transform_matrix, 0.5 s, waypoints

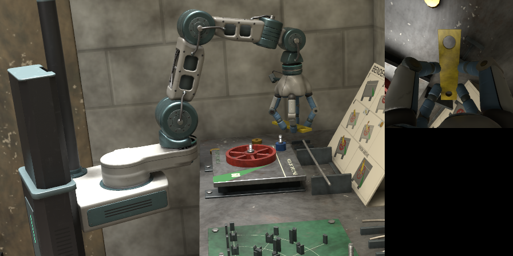R 578 -108 91, 0 0 -100, 76 -65 0, 48, tips 0 -33 156, 35 0 157, 0 34 157, -34 0 156. Base. Camera -379 -1489 572, 39 88 -27, 90 -43 -9
matrix: 0.646 0.763 0.002 0.578 0.763 -0.646 -0.004 -0.108 -0.001 0.004 -1.000 0.091; gripper: 0.048; thumb: 0.000 -0.033 0.156; index: 0.035 0.000 0.157; middle: 0.000 0.034 0.157; ring: -0.034 0.000 0.156
base: 0.000 0.000 0.000

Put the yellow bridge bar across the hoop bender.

matrix: -0.355 0.935 0.000 0.487 0.935 0.355 0.004 -0.158 0.004 0.002 -1.000 0.124; gripper: 0.033; thumb: 0.000 -0.006 0.143; index: -0.006 0.000 0.133; middle: 0.000 -0.006 0.133; ring: 0.006 0.000 0.133
